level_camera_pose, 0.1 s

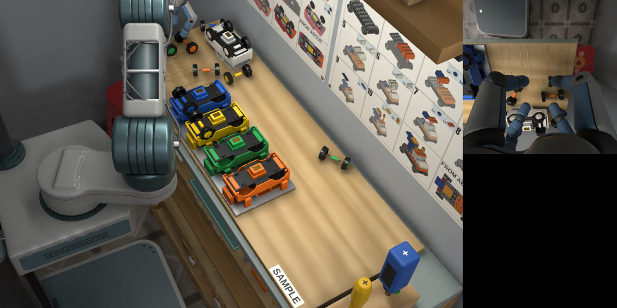R -162 996 1230, 1 100 -1, 27 0 96, 62, tips 0 -41 157, 41 0 157, 0 40 157, -41 0 157. Base. Camera 1135, 0 78 63, 100 0 0
R460749558501600499527500596062t500500500i500500500m500500500r500500500 B500500500

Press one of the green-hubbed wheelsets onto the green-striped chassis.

R456750568500600500527500596062
